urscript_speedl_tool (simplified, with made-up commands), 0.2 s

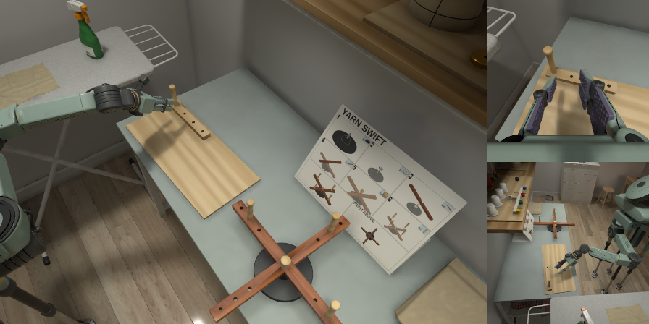R -280 842 902, 44 64 63, 82 0 -57, 40. Base. Camera 983, 0 80 60, 100 0 0

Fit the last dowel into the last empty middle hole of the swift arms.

speedl(in_tool([0.026, -0.150, 0.131, 0.05, 0.00, -0.06]), a=5)
rq_move(169)
set_base([0.000, 0.000, 0.00])
